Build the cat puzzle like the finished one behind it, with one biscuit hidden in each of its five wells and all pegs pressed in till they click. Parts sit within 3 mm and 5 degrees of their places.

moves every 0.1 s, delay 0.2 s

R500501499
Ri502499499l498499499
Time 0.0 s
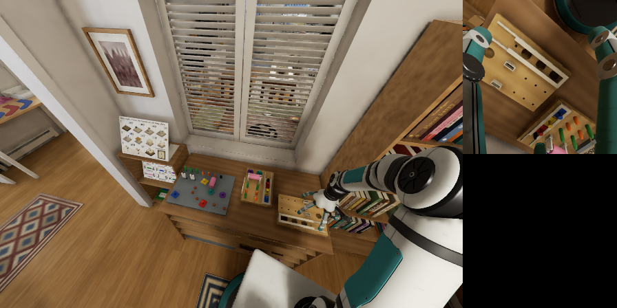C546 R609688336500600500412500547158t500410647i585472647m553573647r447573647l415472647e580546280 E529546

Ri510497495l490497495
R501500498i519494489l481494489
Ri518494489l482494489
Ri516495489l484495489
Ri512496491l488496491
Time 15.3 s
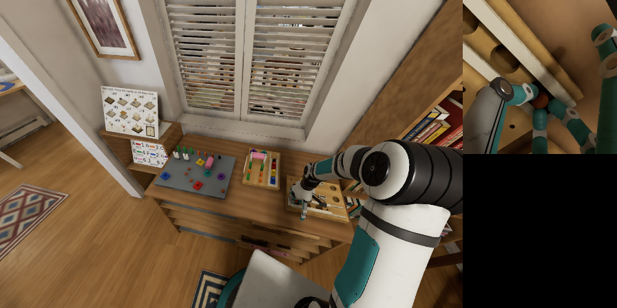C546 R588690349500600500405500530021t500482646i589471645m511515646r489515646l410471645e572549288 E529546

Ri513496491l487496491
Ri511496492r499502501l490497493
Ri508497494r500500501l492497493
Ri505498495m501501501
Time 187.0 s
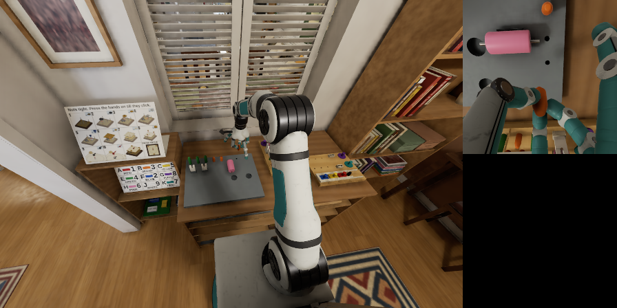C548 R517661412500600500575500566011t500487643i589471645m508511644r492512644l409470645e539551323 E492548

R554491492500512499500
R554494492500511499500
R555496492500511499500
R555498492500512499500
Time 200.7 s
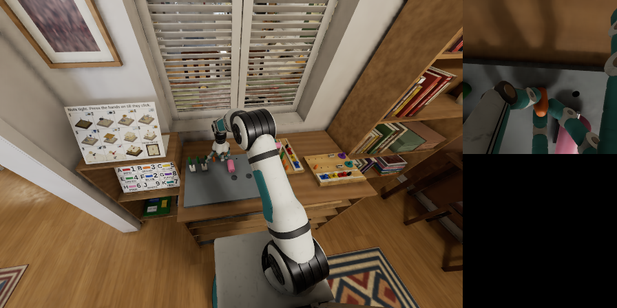C548 R488689413500600500576500435012t500489645i604466637m508512646r492512646l397467637e524567333 E492548

R501496499r521471471l507502504
R501487499t500534470i495501503l507502504
R504476499i496501502l506502503
R507464498l505502503
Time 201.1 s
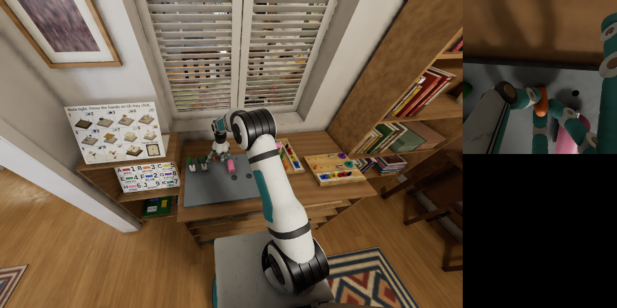C548 R488688413500600500576500435012t500489645i598468641m508512646r492512646l403469641e524567333 E492548

R516458497i498501501
R528457496i497501501m480471472r521471470
R540463496
R548470495t500533470i497501501
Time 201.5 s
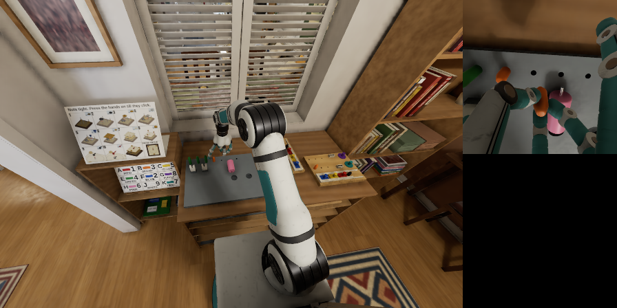C548 R492672412500600500576500435012t500489645i593470643m508512646r492512646l410471645e527559328 E492548

R552477495499500500500
R554482494
R555487494
R556491494499500499500
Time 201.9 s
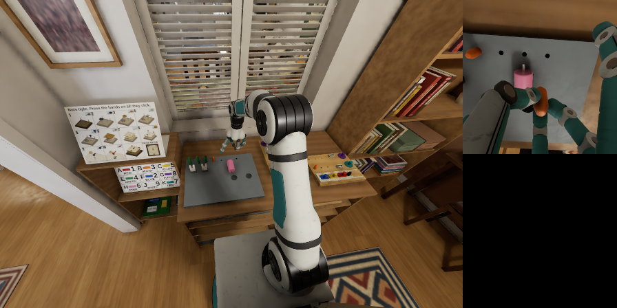C548 R512660411500600500576500435011t500488645i590471645m509512646r492512646l411471645e537550321 E492548

R557493494
R557495494
R557496494
R557498494499500499500
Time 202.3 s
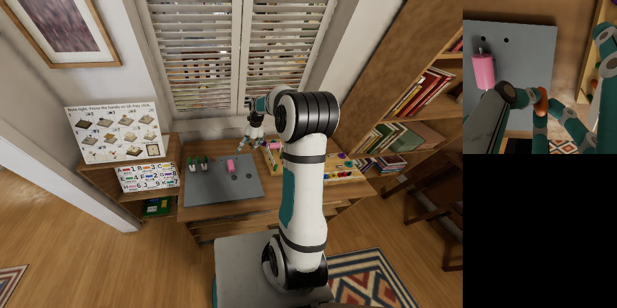C548 R536655409500600499576499435011t500488645i590471645m509512646r492512646l411471645e546546317 E492548

R557499494
R557500494
R557501494
R557502494
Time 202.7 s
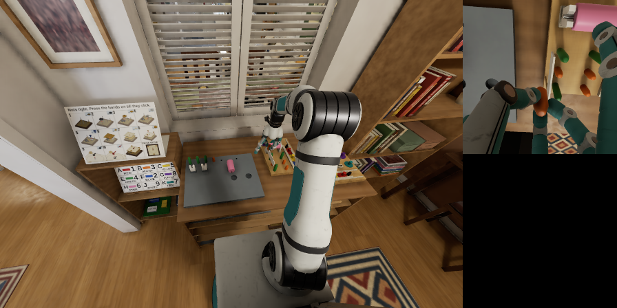C548 R560654407501600498576498435011t500488645i590471645m509512646r492512646l411471645e554545316 E492548

R557502495499500499500
R557502495
R557503494
R557504493t500533471i499500501m479472471
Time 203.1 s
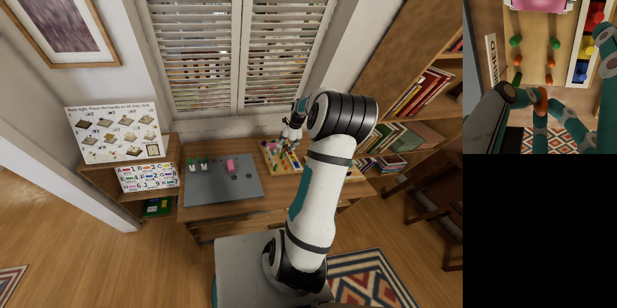C548 R584655405501600498576497435011t500488645i590471645m509512646r492512646l411471645e563546316 E492548

R557506494
R556509495499500499500
R556511495
R555513495
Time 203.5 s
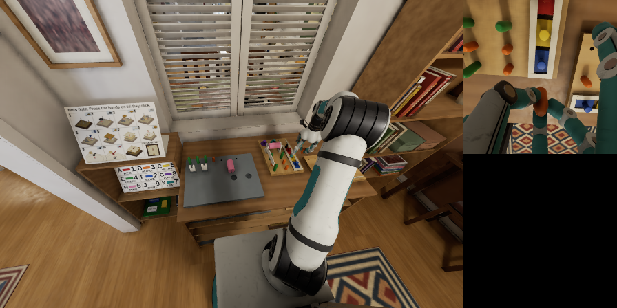C548 R608656403502600497576497435011t500488645i589471645m508512645r492512646l411471645e573550318 E492548

R554518494
R552524495
R546531496
R538539496
